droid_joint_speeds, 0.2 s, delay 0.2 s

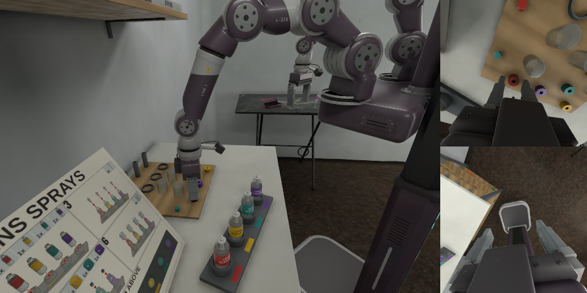R joints -29 16 29 109 0 26 29, 349 -28 1019, 0 0 -100, 0 -100 0, 94. L joints 61 52 29 75 0 24 0, 270 568 862, 0 1 -100, 88 -48 0, 37. Torso joints 807. Base. Camera -230 824 1284, 73 -53 -44, -60 -80 -3

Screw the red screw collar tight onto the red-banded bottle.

[0.00, 0.00, 0.00, 0.00, 0.00, 0.00, 0.00, 0.00, 0.00, 0.06, 0.00, -0.05, 0.00, -0.01, 0.00, 0.61, 0.000, 0.000, 0.000, 0.00]
